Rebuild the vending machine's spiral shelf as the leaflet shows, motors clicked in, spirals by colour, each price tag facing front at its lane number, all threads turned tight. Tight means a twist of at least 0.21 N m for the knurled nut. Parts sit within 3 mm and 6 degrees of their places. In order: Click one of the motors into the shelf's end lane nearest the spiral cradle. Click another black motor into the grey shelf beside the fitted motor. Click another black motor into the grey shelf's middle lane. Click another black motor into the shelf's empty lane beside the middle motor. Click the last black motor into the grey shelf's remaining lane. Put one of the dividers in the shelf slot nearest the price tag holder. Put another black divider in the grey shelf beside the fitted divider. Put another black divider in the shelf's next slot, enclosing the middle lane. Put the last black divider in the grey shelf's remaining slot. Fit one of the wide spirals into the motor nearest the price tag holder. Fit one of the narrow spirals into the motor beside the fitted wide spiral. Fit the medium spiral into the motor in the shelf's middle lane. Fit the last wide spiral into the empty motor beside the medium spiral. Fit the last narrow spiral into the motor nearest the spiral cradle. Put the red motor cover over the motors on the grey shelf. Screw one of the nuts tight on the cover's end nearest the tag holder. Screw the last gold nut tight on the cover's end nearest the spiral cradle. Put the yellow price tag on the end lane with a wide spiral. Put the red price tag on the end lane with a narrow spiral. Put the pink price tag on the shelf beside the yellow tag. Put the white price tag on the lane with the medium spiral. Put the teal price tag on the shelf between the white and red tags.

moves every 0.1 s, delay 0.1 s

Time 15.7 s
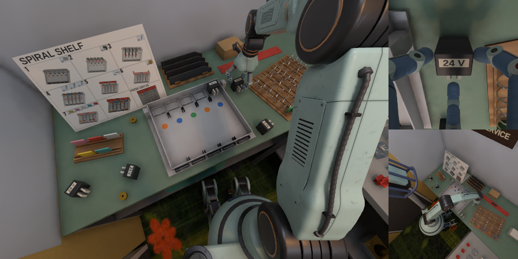C565 R554636376500600500600500492055t500465646i531518647m470518647e554529301

Rt500505500i499500500m505497500
Rt500499500m505497500
Rm505497500
Rm505497500
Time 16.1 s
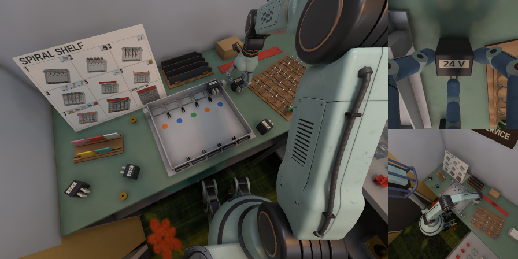C565 R554636376500600500600500492049t500466647i530519647m476514647e554529301

Rm505497500
Rm505497500
Rm505497500
Rm505497500
